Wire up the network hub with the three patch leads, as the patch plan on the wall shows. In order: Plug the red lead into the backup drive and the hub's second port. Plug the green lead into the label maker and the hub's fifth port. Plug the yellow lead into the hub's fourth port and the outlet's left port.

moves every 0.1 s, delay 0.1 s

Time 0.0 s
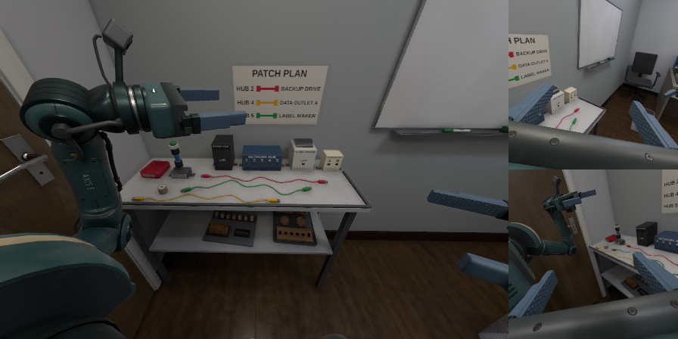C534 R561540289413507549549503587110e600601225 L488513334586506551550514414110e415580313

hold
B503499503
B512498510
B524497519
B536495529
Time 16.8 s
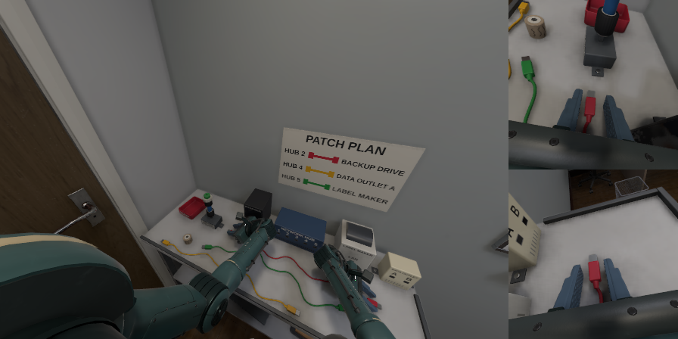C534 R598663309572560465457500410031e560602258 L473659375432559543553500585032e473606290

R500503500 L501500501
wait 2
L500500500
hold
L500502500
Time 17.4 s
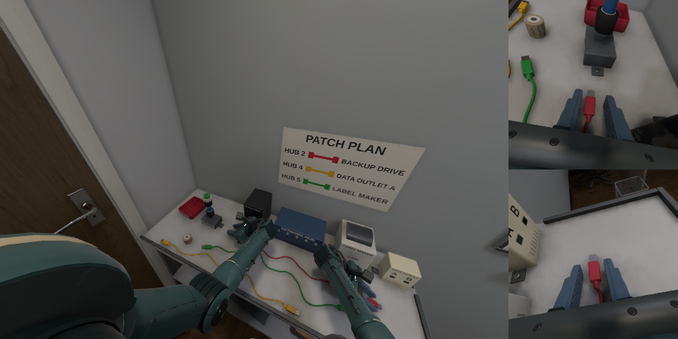C534 R597663309572560466457500410031e560602258 L473659375432559543553500585032e473606290

L500504500
L500506501
L500506501
L500506500
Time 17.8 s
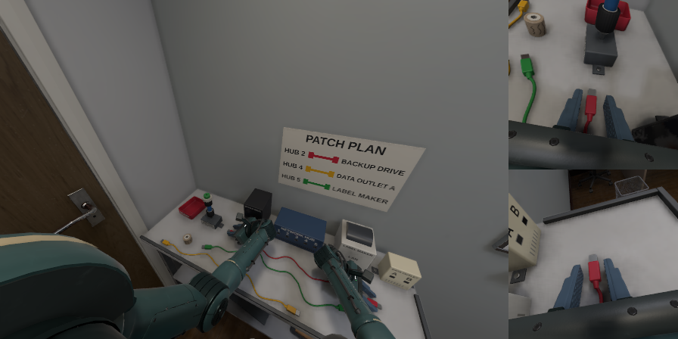C534 R597663309572560466457500410031e560602258 L473660375432559543553500585032e473605291

L500506500
L500506501
L500506501
L501504500
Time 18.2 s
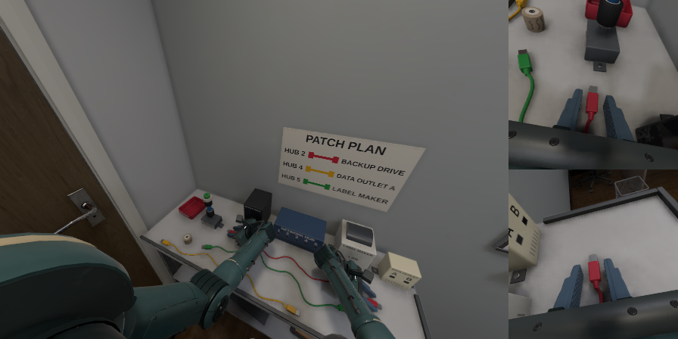C534 R597663309572560466457500410031e560602258 L473663375432559543553500585032e474605291

R500500500500500500500 L500500500
hold
hold
hold
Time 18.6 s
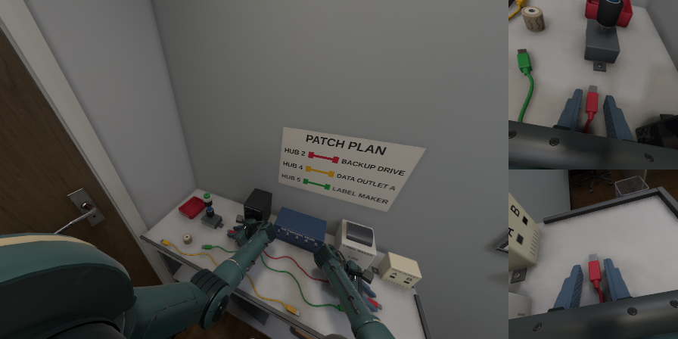C534 R597663309572560466457500410031e560603257 L473662375431559543553500585032e473605291

hold
hold
L501500499
R500500500500500500468 L502500499500500500468
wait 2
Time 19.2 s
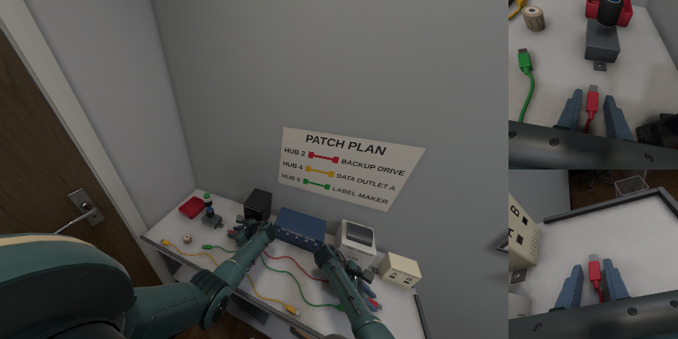C534 R597663309572560466457500410025e560603257 L473663375432559543553500585031e474605291

hold
hold
hold
R500499500 L500499500
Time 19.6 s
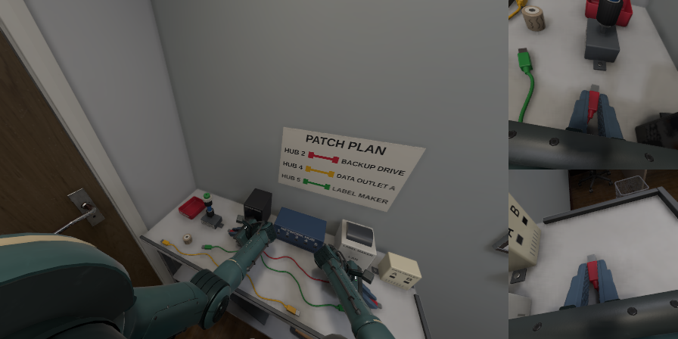C534 R597663309572560466457500410013e560603257 L473663375432559543553500585014e474605291

R500493500 L500492499
R500484501500498500500 L501483499500501500500
R499473502500494500500 L501470496500505500500
R497465503500490500500 L502460493500509501500
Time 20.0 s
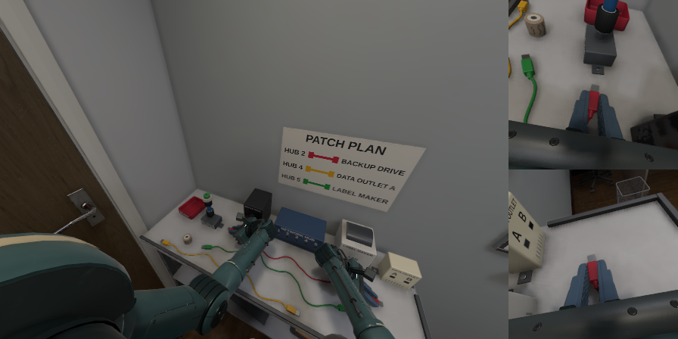C534 R597658309573560467459501409013e561604255 L474658375432559544554500584014e473606289

R494463504499486500500 L501456491500513501500
R492465506499482500500e504511479 L502458490500515501500e473514478
R489469507500481500500e495511479 L503464489500517500500e470512482
R485472508500481500500e488510481 L504470489500518500500
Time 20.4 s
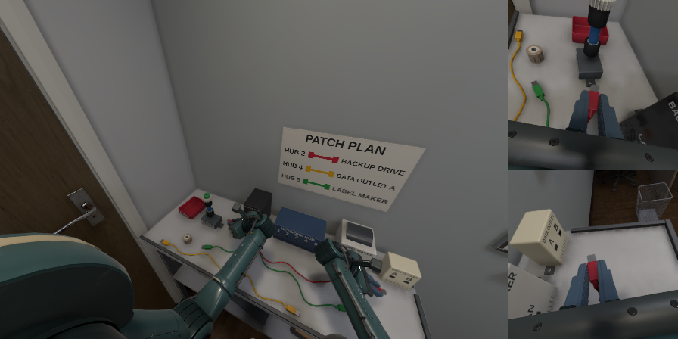C534 R594641312578561487483500401013e563610244 L475638370444559558572500569014e462613277

R482475510500481500500e483508484 L504475490500517500500
R479478511500481500500e486506486 L505479491500517500500
R476481512500481500500e493504489 L505483492500517500500
R472484513500480500500e497503492 L505488492500517500500
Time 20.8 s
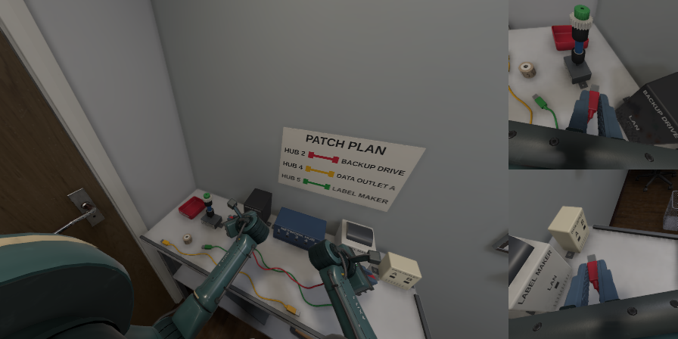C534 R587633315579561506507500400013e558612239 L477630366458559569586500552014e455615272

R469488514500480500500 L506492493500517500500
R465492515500481500500 L506495493500517500500
R461497516500481500500 L506500493500517500500
R458501517500481501500e499499502 L506504494500518500500
